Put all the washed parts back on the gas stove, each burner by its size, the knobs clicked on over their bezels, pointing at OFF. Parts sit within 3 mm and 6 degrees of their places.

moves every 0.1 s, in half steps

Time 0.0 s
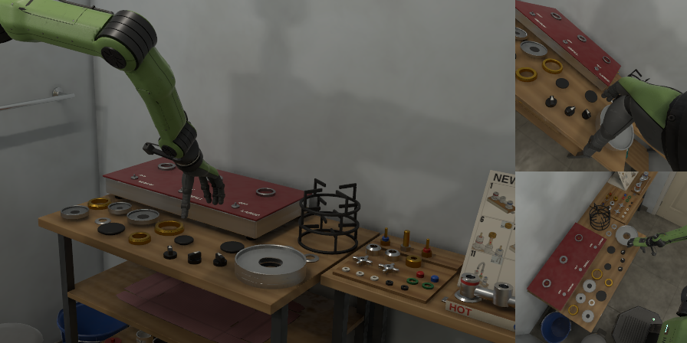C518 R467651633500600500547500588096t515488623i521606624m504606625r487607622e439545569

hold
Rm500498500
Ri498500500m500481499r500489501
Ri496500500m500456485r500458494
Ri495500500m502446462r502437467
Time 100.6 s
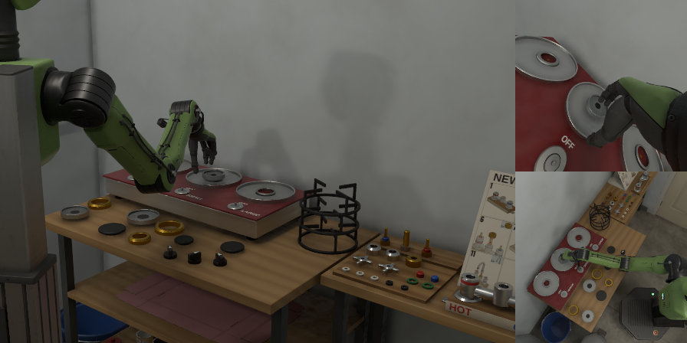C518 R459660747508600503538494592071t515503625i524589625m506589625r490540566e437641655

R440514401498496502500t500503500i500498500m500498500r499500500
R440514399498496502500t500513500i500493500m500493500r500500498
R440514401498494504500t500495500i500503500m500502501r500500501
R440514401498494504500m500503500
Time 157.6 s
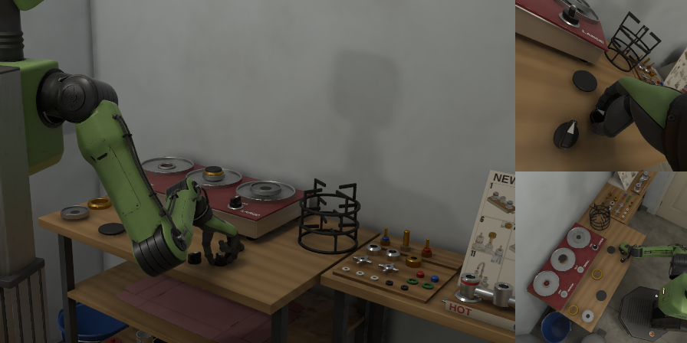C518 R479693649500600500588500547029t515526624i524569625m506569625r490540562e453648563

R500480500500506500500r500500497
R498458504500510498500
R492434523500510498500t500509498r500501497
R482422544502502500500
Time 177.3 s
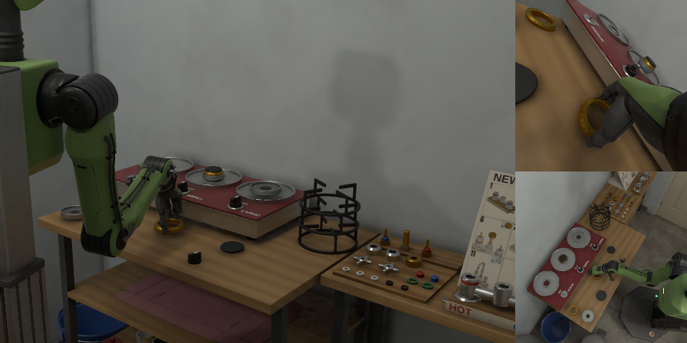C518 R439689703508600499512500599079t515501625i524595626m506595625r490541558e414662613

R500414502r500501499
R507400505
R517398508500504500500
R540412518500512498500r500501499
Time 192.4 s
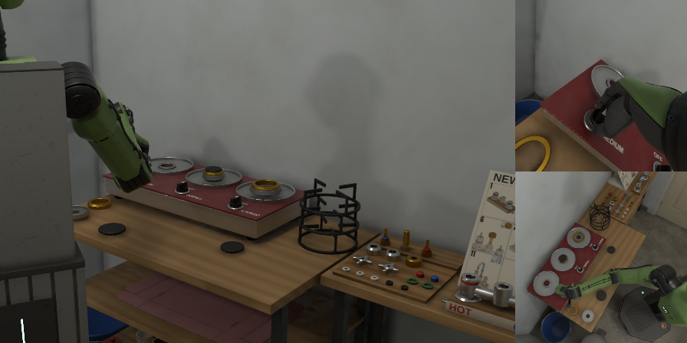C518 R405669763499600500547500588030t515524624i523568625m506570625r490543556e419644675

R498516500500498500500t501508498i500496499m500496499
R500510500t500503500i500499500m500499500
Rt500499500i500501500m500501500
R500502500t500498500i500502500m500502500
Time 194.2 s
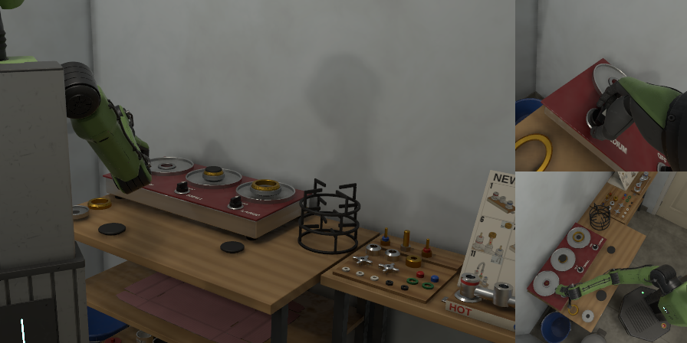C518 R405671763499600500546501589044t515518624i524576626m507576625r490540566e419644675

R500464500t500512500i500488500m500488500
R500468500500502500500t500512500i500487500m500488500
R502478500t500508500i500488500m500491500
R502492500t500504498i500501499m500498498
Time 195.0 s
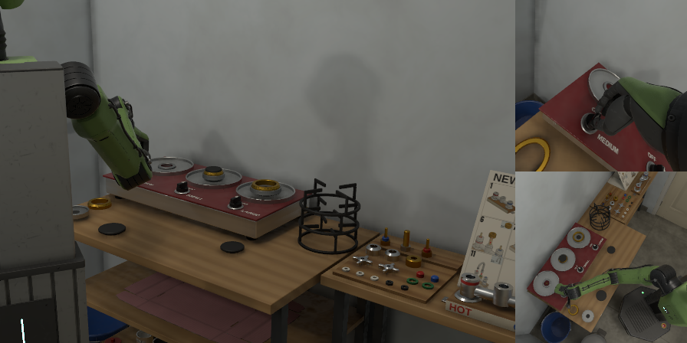C518 R405665763500600500547500588007t516538621i523559624m506560623r490540563e419642677

Rt499495503i501500501m501499502r500500503
R500500500t499497502m501498502
R500504500t500499500i499500500m500501500
R500510500500498500500t501505499i499497500m500498499r500500499
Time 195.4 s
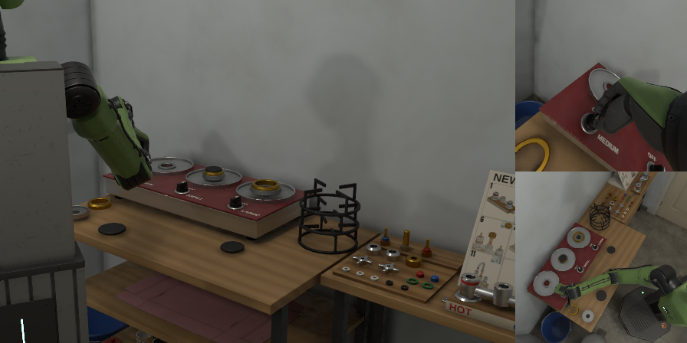C518 R405665764500600500547500588011t515533624i524559625m507560625r490540566e419642677

R500512500t500501500i500501500r500500501
Rt500505499i500499499m500496499r500500499
Rt501508498i500497499m500496499r500500497
R500500502t501509497m499496499
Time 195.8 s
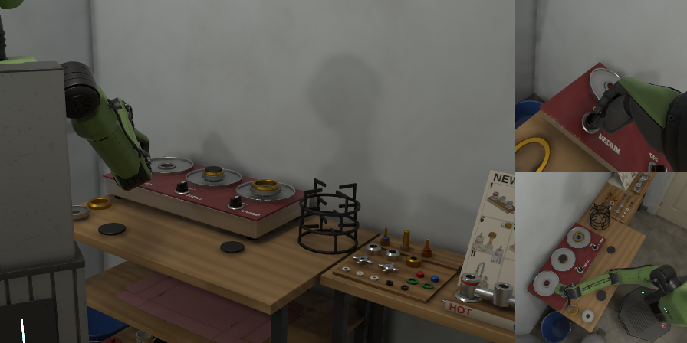C518 R405666763500600500547500589004t515538623i523557624m506556624r490540564e419643676

Rr500500497
Rt500504499i500498499m500498499r500500497
hold
Rm500499500r500500497
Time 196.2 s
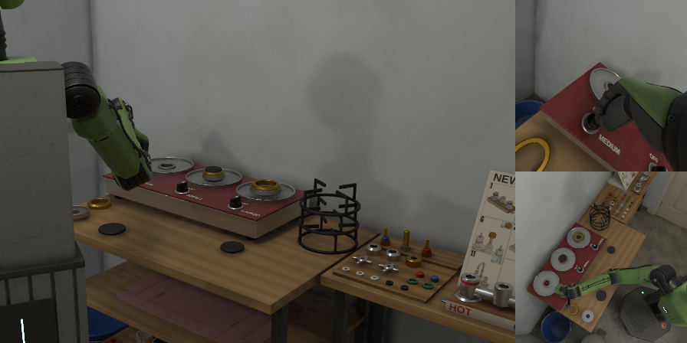C518 R405666764500600500547500588000t516544621i523555624m506554623r490540561e419643676

Rt499487503i500508502m500509502r500500506
R502496498r500499506
R502494496r500500505
hold
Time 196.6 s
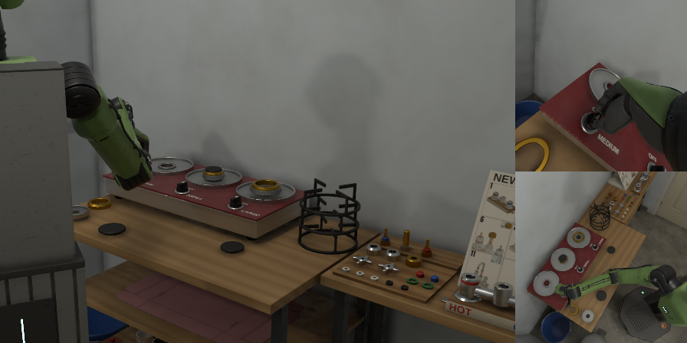C518 R405665763500600500547500588015t515532624i523562626m506562625r490540566e419643676

R500500498500500500500
R500500500t500504500i500496500m500497500
Ri500498500m500499500
Rt501508498i500496499m500497499r500500498
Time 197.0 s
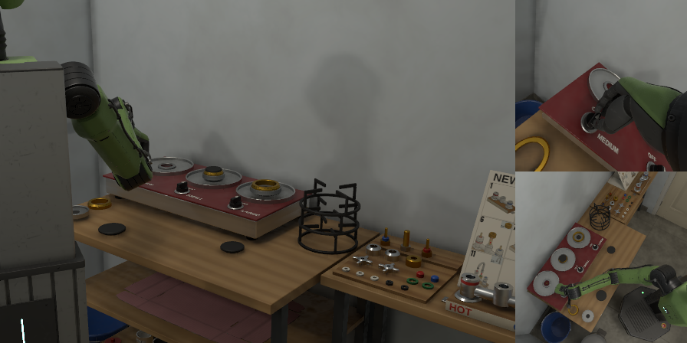C518 R405665763500600500547500588013t515533624i523561626m506561625r490540566e419643676

Rt500501500i500498500m501500500r500501500
Rt500503499i500497499m500498499r500500499
R500502500t500498501i501500500m500499501r500500501
R500506500t500501500i500499500m500499500
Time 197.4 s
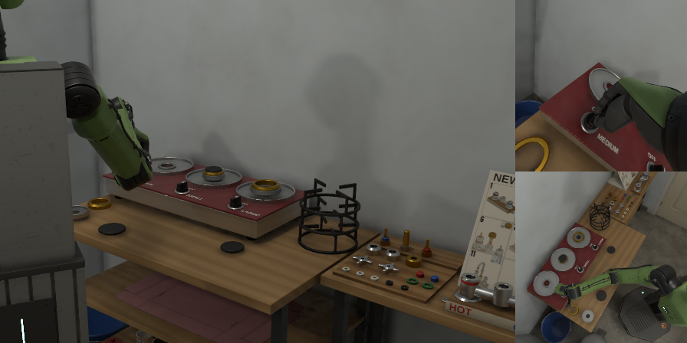C518 R405665763500600500547500588006t515537624i523557625m506559624r490540565e419643676

R502514500t500498501i500501501m500499501
R502520498
R504528498
R506534497t499497501
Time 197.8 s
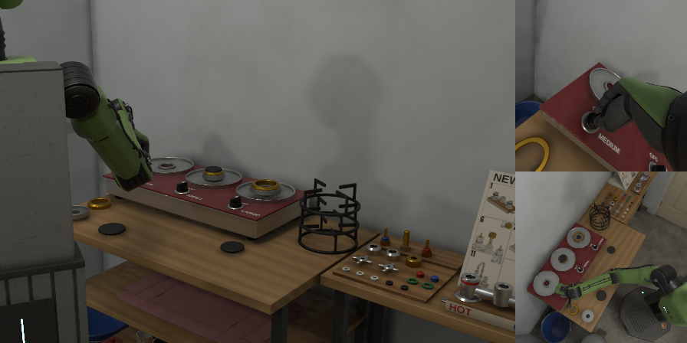C518 R405666763500600501546499589006t516537624i524558626m506557625r490540566e419643676

R508538499
R510542499t499496501m500501501
R510544499t499495501
R510542499
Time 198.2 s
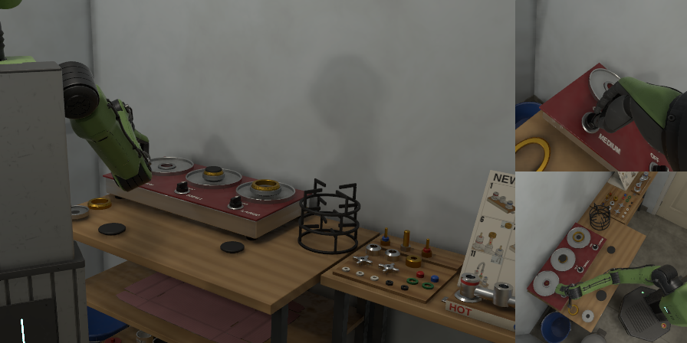C518 R405666763500600502546498589006t515538623i524558626m506558625r490540566e419643676

R508530499t499495502m500502501
R504516500t499494502
R502504500
R502494500t499489502i500503499m500506501
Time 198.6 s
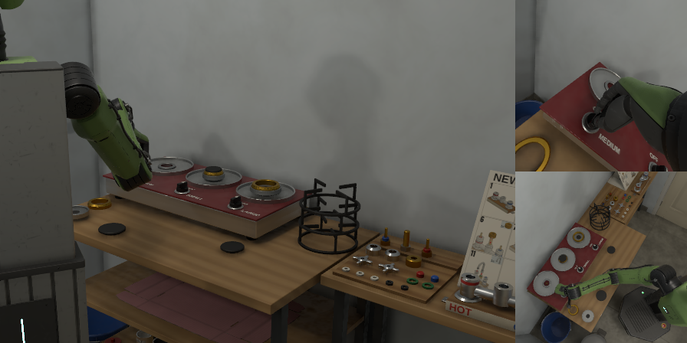C518 R405666764500600500547500588007t515536624i524558626m506558625r490540566e419643676

R502490498t500479501i500512499m501516501
R502490498t500478500i500515500m500516500
Rt501491499m500509499
Rt500500499
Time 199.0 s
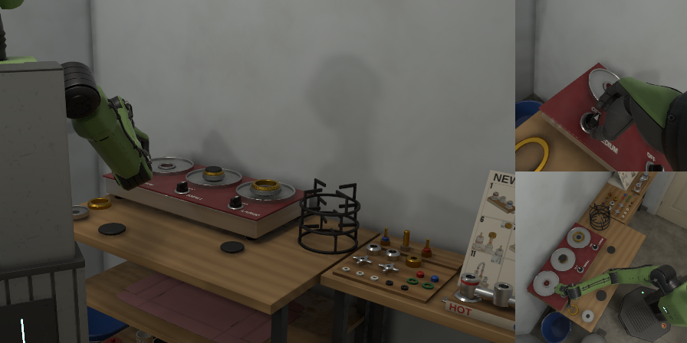C518 R405664763500600500547500588043t515516625i524573625m506574625r490540566e419642677

Rt500504500
hold
hold
R500500500500502500500
R500508500500500500500
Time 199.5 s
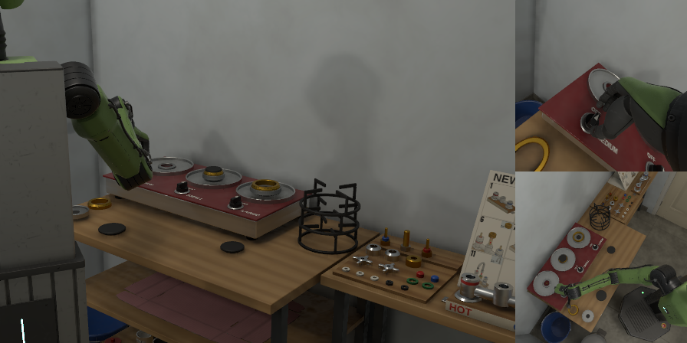C518 R405664763500600500547500588040t515519625i524574625m506574625r490540566e419642677

R498522500500498500500
R498534498
R500534500500498500500
R500526500500498500500
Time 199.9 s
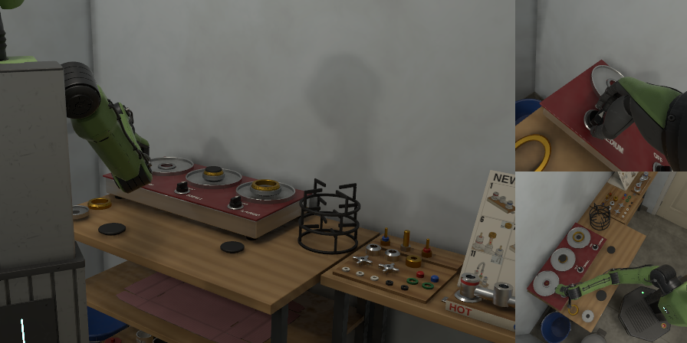C518 R405670763500600500546500589040t515519625i524574625m506574625r490540566e419644675

R500514500
hold
hold
Rt500506500i500495500m500496501
hold
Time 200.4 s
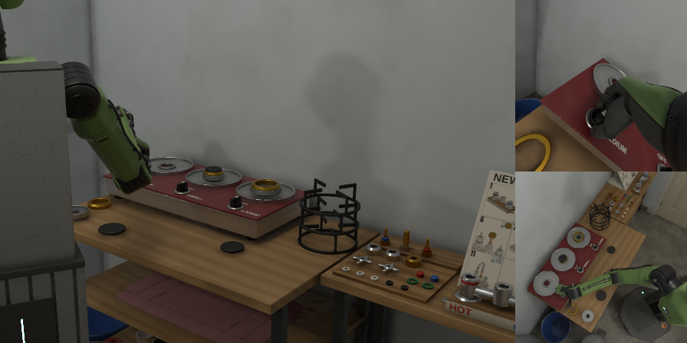C518 R405672763500600500545500589037t515521625i524572626m506573625r490540566e419644674

Rt500502500i500495500m500495500
Ri500495500m500494500
Ri500499500m500497500
Rt501507498i500498499m500499499r500500499
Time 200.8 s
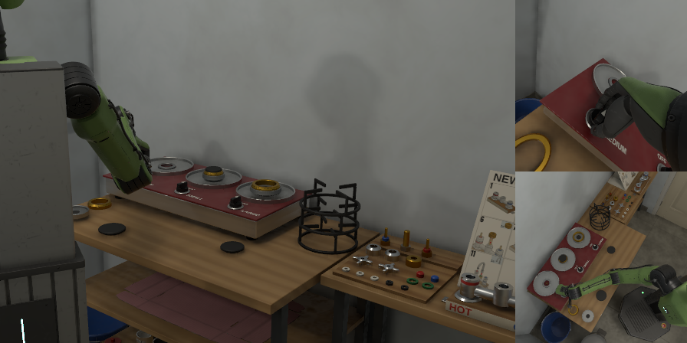C518 R405672763500600500545500589032t515521625i524568626m506568626r490540566e419644674

Rm500499499r500500497
R498496498t500507499i500497499m500498499
R498494500m500497499r500500497
R500492502r500501498
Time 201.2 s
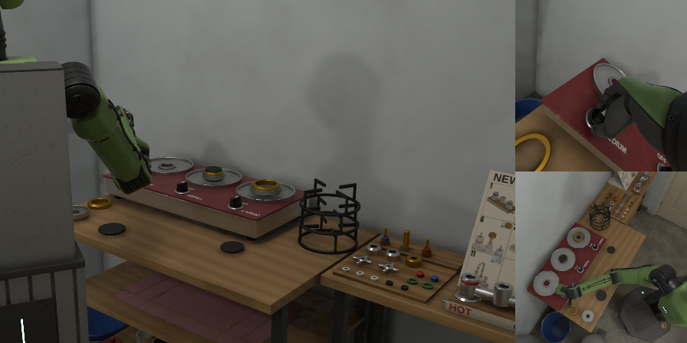C518 R405672763500600500545500589032t515522625i524569625m506569626r490540563e419644674

R500492500r500501498
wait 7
Rt500504499i500499500m500498499
Rt500501500i500499500m500499500
Rt500499500i500501500m500501500
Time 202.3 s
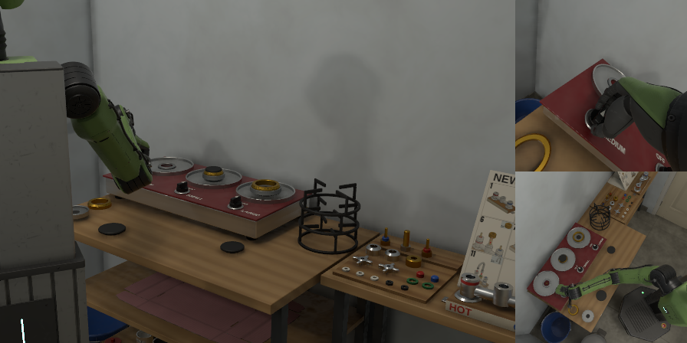C518 R405671763500600500545500589032t515521625i524568625m506569625r490541561e419644674

Rt500497500i500503500m500503500
Rt500496500i500505500m500504500
Rt500494500i500508500m500507500r500500501
R498500500t500496500r500499503
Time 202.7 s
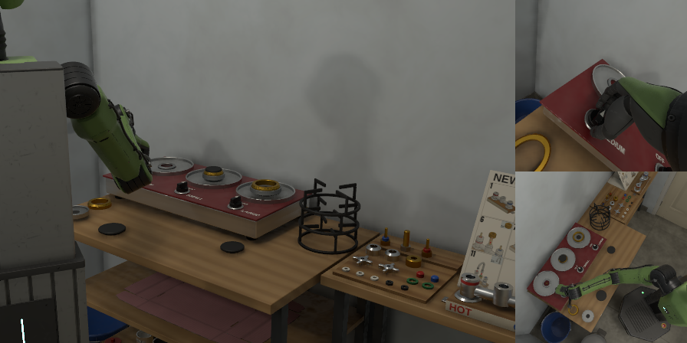C518 R405671763500600500545500589039t515518625i524572625m506573626r490541561e419644675

Rt500499500r500499504
hold
Rr500500502
hold
Rr500500501
hold
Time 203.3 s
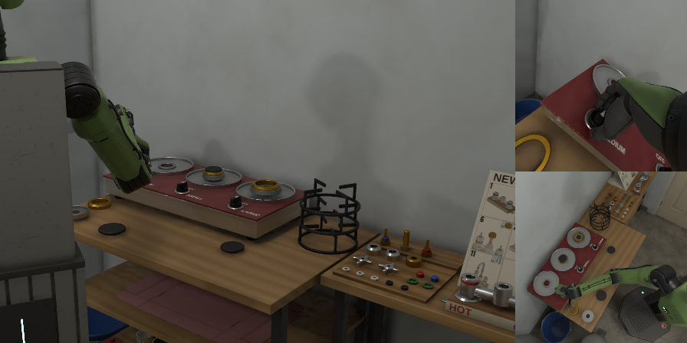C518 R405671763500600500545500589046t515516625i524577625m506577626r490540566e419644675

hold
R500482500500502500500
R504464500500506500500
R521462506502512500500
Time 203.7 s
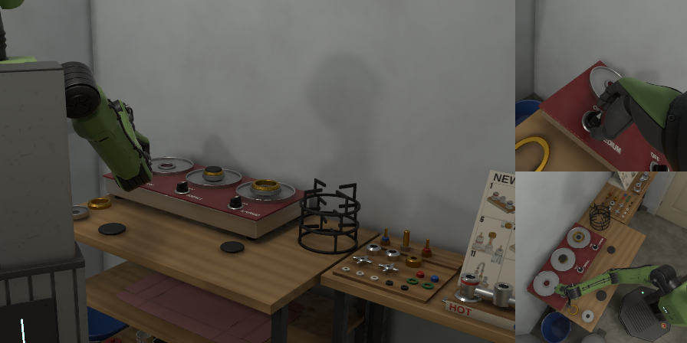C518 R405666763500600500548500588046t515516625i524577625m506577626r490540566e419643676

R535476511500516500500
R541496512500516500500
R537512512500512500500
R523522510
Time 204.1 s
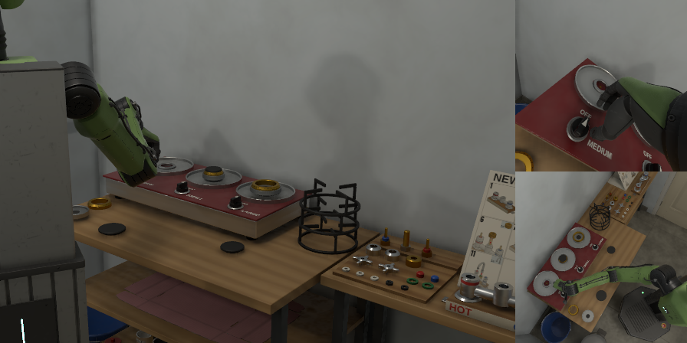C518 R413666766500600500557500582046t515516625i524577625m506577626r490540566e422640678

R507522505500500500500
R499514506
R499506508500498500500
R501500510
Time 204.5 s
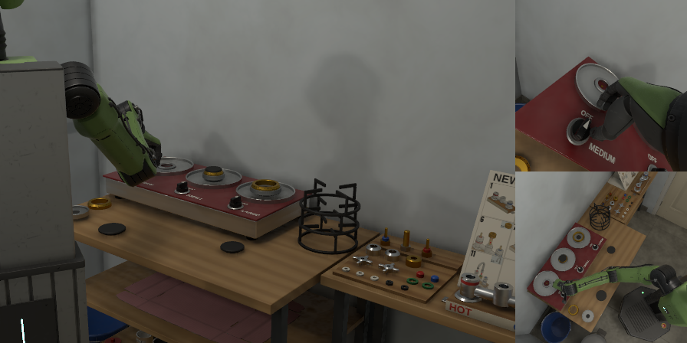C518 R414669768500600500556500583046t515516625i524577625m506577626r490540566e422640678

R501500508500498500500
R501500506
R501500506
hold
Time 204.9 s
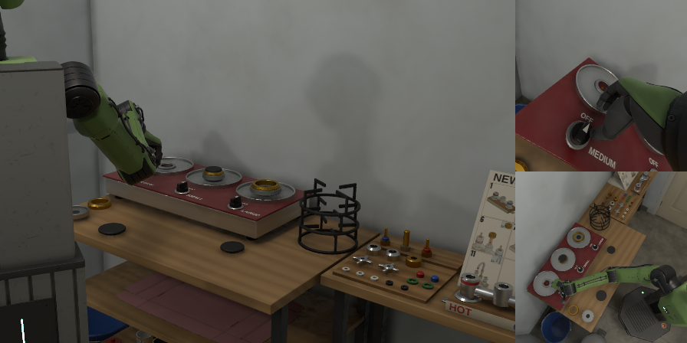C518 R414669769500600500555500583046t515516625i524577625m506577626r490540566e421640679

R500498504
R501498506
hold
R500500502
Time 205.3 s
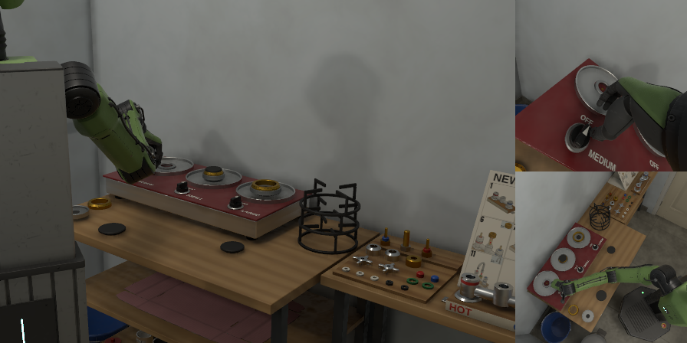C518 R414669770500600500555500584046t515516625i524577625m506577626r490540566e421639680

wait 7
R500500502500498500500
R498500504
hold
hold
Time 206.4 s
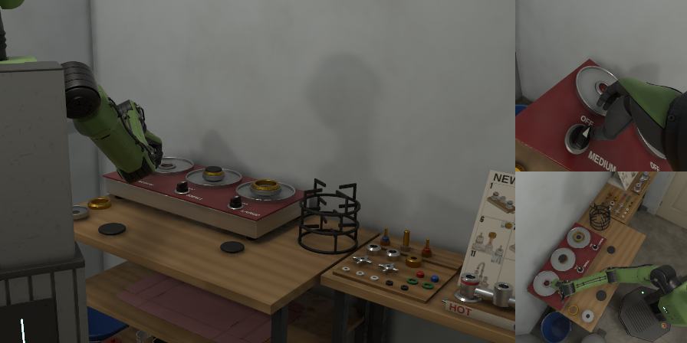C518 R414669770500600500554500584046t514516624i524577625m506577626r490540566e421639680

R500500500
Rt501501499
hold
hold
Rt502501500
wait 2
R498498502
R498498504500498500500
R498500504
hold
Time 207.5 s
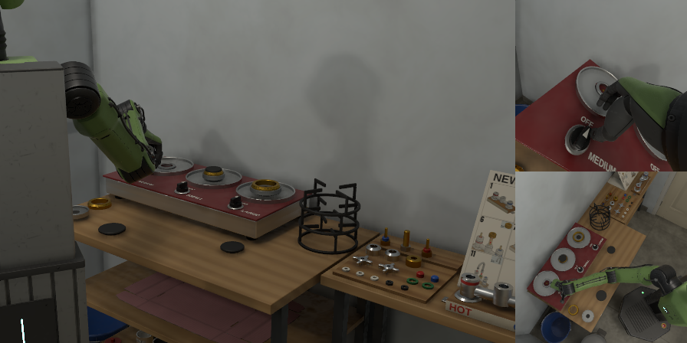C518 R414669771500600500553500584047t514515624i524577625m506577626r490540566e420639680

hold
Rt503502500
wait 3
R498500504t504503500
hold
R498498504
Rt505504501
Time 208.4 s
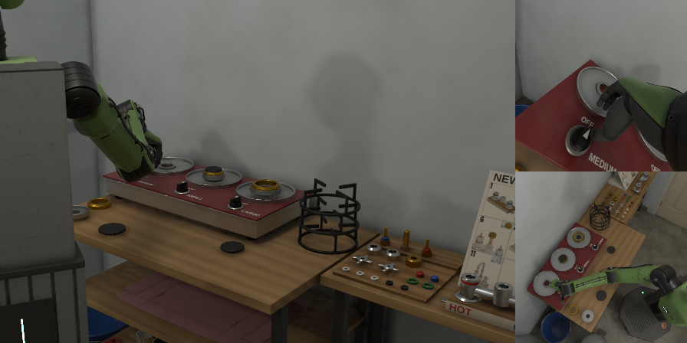C518 R414669771500600500553500585047t513515624i524577625m506577626r490540566e420638681

hold
R498500502t506505500
R498500502500500500500
hold
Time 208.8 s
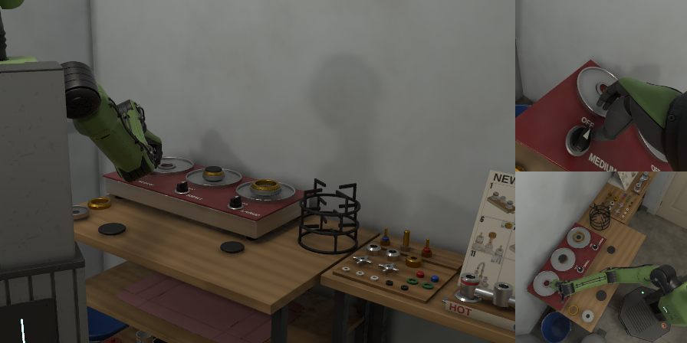C518 R414669771500600500553500585047t513515625i524577625m506577626r490540566e420638681

Rt507505500
hold
hold
R504492498502502500500
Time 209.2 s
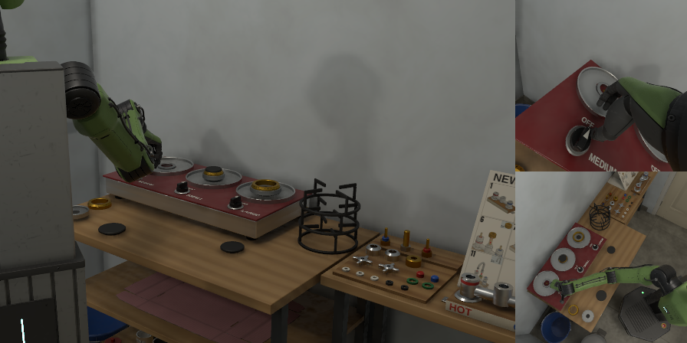C518 R414669771500600500553500585047t513516625i524577625m506577626r490540566e420638681

R505484493502506500500t508505499
R502478482500508500500
R497480472500508500500
R497500474t501500500
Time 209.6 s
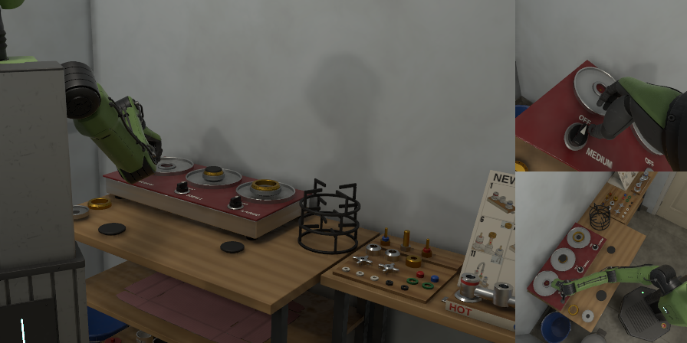C518 R414665768500600500556500583042t521520624i524577625m506577626r490540566e422639679

R499520488500500500500t496497500
R498524500498496500500t495496501
R497514508t496497500
R497504510500498500500
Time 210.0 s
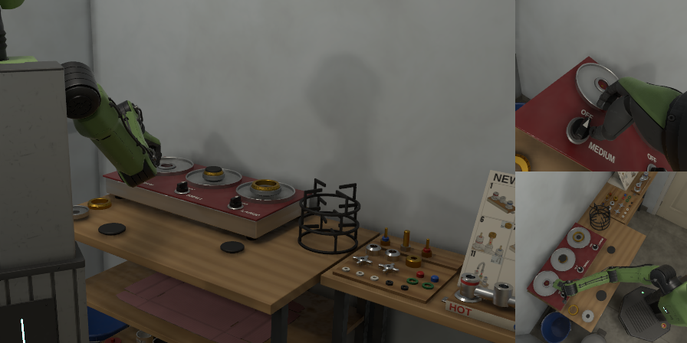C518 R413669767500600500555500583045t517517624i524577625m506577626r490540566e422640678

R501500508
R503498506t499500500
R503498506
R501500506
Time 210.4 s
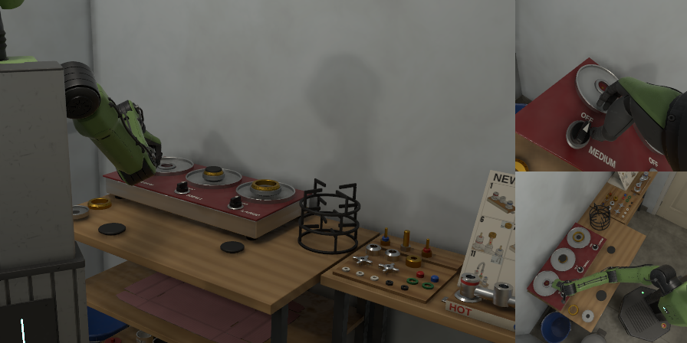C518 R414669769500600500555500584046t515517624i524577625m506577626r490540566e421640679

R501500506500498500500
R501500506
R500500504
R500500504
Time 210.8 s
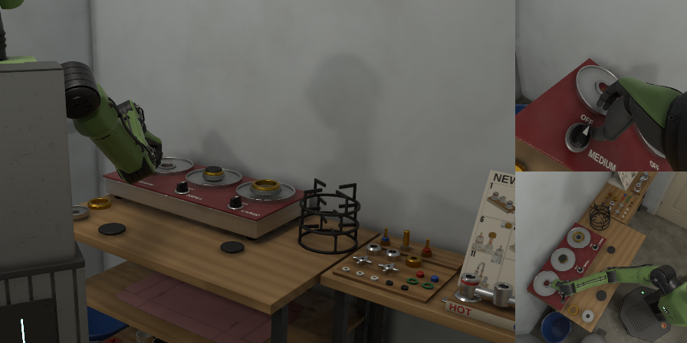C518 R414669770500600500554500584046t515517624i524577625m506577626r490540566e421639680

R498500504
R498498504
hold
R500500500
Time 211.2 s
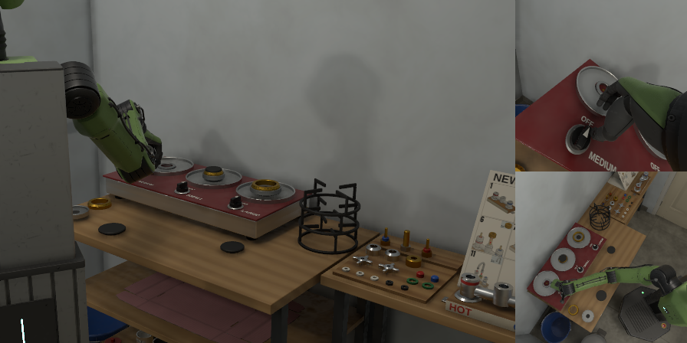C518 R414669771500600500554500584046t514516624i524577625m506577626r490540566e420639680

hold
hold
Rt502500500
Rt502500501
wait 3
R500498502
hold
Rt502501499
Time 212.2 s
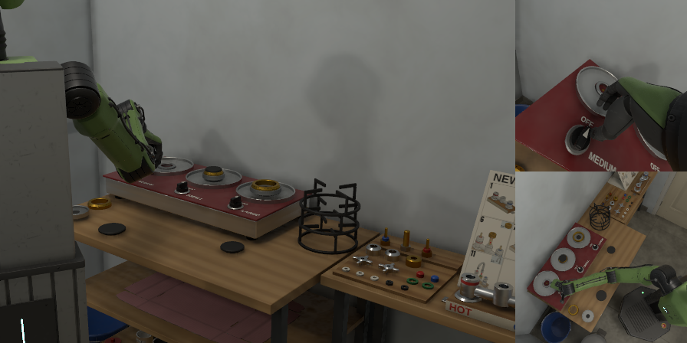C518 R414669771500600500554500584047t514515625i524577625m506577626r490540566e420639680

R500500500
hold
hold
Rt502502500
hold
Rt503502500
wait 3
R498500502500498500500
hold
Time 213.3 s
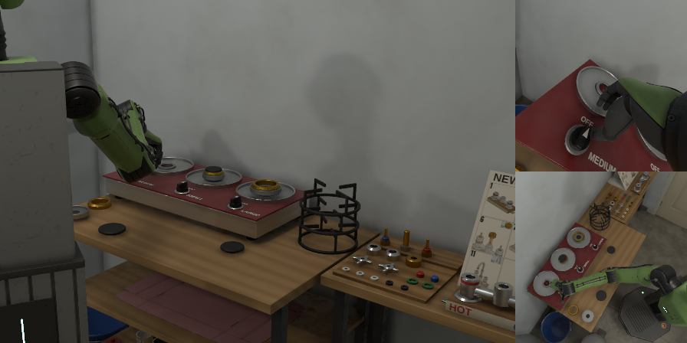C518 R414669771500600500553500585046t515516624i524577625m506577626r490540566e420639680

hold
hold
Rt503502501
hold
Rt503503500
Rt503503500
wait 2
R500500502
R498500504
hold
Rt504503499
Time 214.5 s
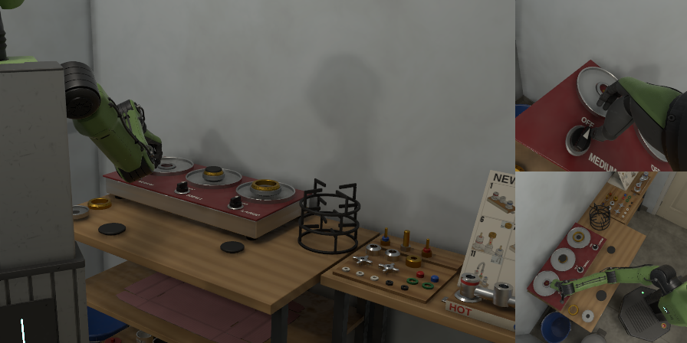C518 R414669771500600500553500585047t514516625i524577625m506577626r490540566e420638681

Rt505504499
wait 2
Rt505504500
hold
Rt506504500
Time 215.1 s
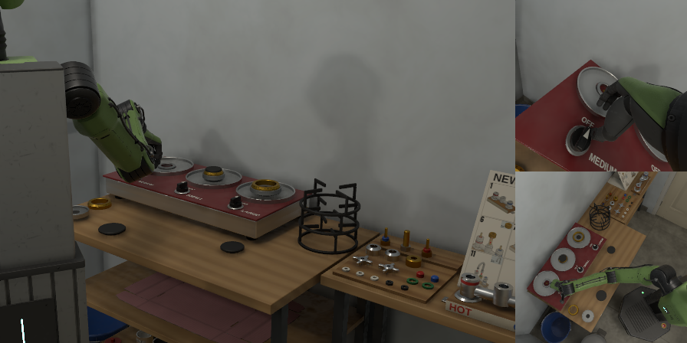C518 R414669771500600500553500585046t514516624i524577625m506577626r490540566e420638681

hold
hold
R504492498500502500500t506504500
R505486493500506500500
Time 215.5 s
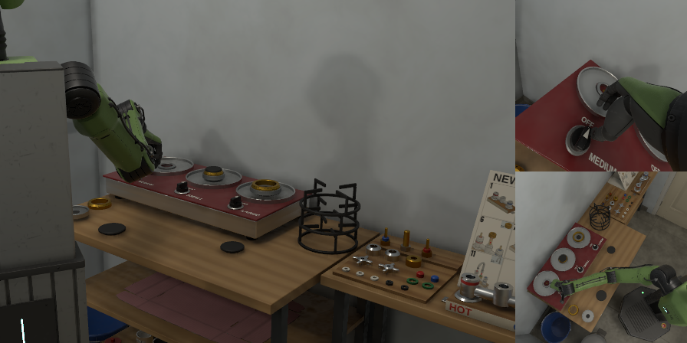C518 R414669771500600500553500585046t515517624i524577625m506577626r490540566e420638681

R505478493
R502474496500504500500
Rt501500500
R502492500500502500500t496497500
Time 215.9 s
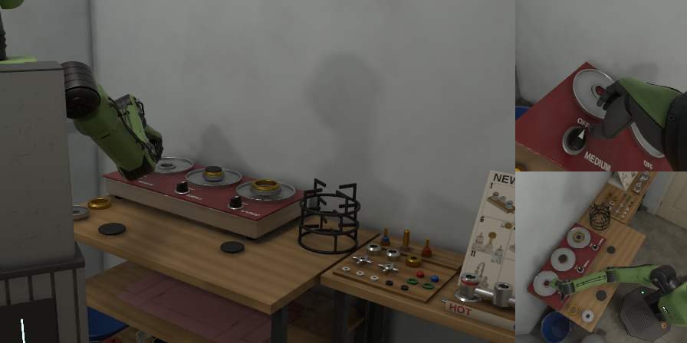C518 R414664770500600500556500583043t520520624i524577625m506577626r490540566e421638681

hold
hold
Rt498499500
hold
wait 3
